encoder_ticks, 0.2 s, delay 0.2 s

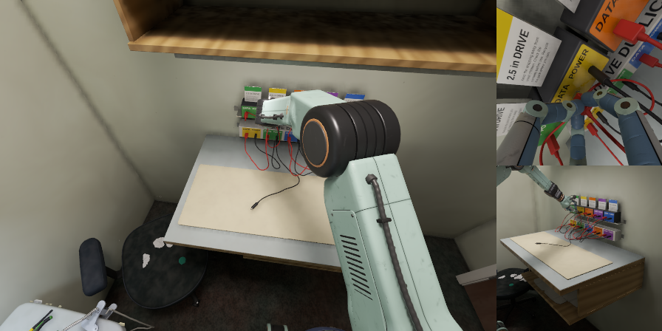R joints -22 47 73 -76 20 -91, 760 233 1031, 79 -1 -62, -62 1 -79, 3, tips 0 -1 139, 12 4 144, -13 5 143. Torso joints 306. Base. Head 8 50. Camera 43 221 1555, 64 9 -76, 14 -99 0
1795,2587,2873,1182,2271,1008,3,0,-1,139,12,4,144,-13,5,143,306,0,0,2048,2140,2616

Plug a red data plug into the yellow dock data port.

1805,2593,2880,1078,2240,1133,21,0,10,131,-22,-10,117,21,-9,117,306,0,0,2048,2140,2616
